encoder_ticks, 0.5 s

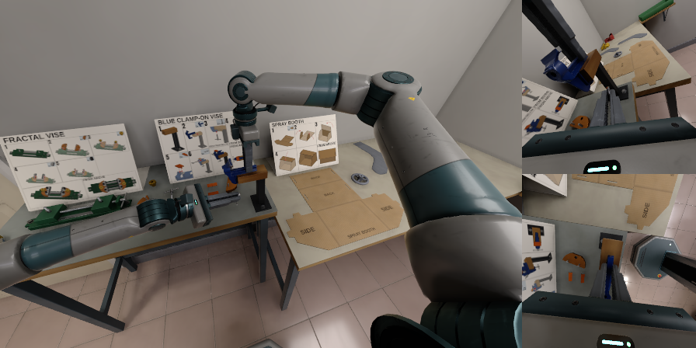R joints 105 29 -96 95 102 -90 155, 624 -129 1105, 0 0 -100, -100 0 0, 12. L joints 68 39 -89 116 -135 18 2, 584 -67 1009, 32 -88 -34, -91 -18 -38, 6. Torso joints 749. Base. Camera 137 -25 1484, 73 -23 -64, -30 -96 0
3238,2382,955,3131,3214,1026,3813,12,2821,2489,1041,3373,513,2256,2068,6,749,0,0,2048

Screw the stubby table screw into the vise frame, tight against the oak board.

3235,2381,953,3131,3212,1028,3814,0,2696,2440,1104,3239,581,2006,2139,0,749,0,0,2048
